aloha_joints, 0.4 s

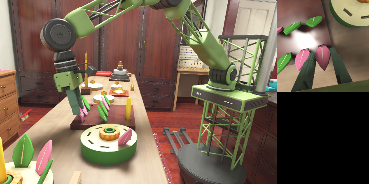R joints -3 55 67 8 69 -150, 1016 88 853, -20 11 -97, 50 87 0, 34. Torso joints 562. Base. Camera 1169 643 1077, -55 -79 -25, -83 56 7
[-0.060, 0.964, 1.174, 0.135, 1.204, -2.618, 0.33, 0.562, 0.000, 0.000, 0.000]

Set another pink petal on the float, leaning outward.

[-0.066, 0.933, 1.195, 0.121, 1.175, -2.405, 0.33, 0.562, 0.000, 0.000, 0.000]
